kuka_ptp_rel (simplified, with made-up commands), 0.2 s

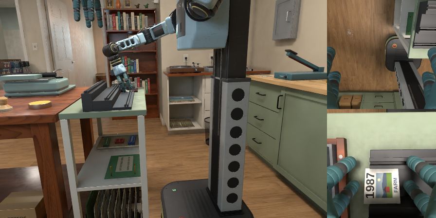R joints 73 57 -93 103 -89 89 136, 377 -251 838, -35 0 -94, 0 100 0, 63, tips 19 -39 131, 19 39 131, -19 39 131, -19 -39 131. L joints 121 60 -100 105 -71 102 -44, 438 269 1114, 0 0 -100, 0 -100 0, 112, tips 19 66 131, 19 -66 131, -19 -66 131, -19 66 131. Torso joints 695. Base. Camera 293 964 1005, -9 -97 -24, -99 10 -2

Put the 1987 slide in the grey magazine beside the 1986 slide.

R: GRIP(52.7)
R: SET_thumb({thumb_x 0.0, thumb_y 4.8, thumb_z 0.0})
R: SET_index({index_x 0.0, index_y -5.2, index_z 0.0})
R: SET_middle({middle_x 0.0, middle_y -4.9, middle_z -0.1})
R: SET_ring({ring_x 0.0, ring_y 4.6, ring_z 0.0})
